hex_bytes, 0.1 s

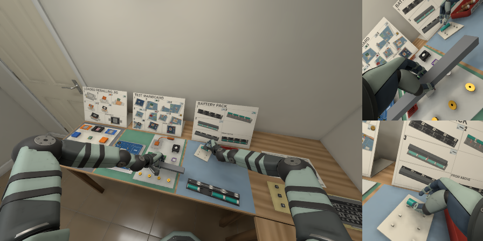R 170 693 498, -48 81 33, 47 -9 88, 13, tips 13 21 104, 13 58 106, 6 36 62, -8 34 55. L -116 659 352, 19 98 0, -34 6 -94, 24, tips 13 -17 104, 18 -54 106, 4 -54 105, -11 -53 103. Base. Camera 745, 0 67 74, 100 0 0

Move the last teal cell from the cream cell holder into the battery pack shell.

7BD7FD8407E37FA82AD64800800800800800800800800800800800800800800800800800800E34800800800800800800800800800800800800800800800
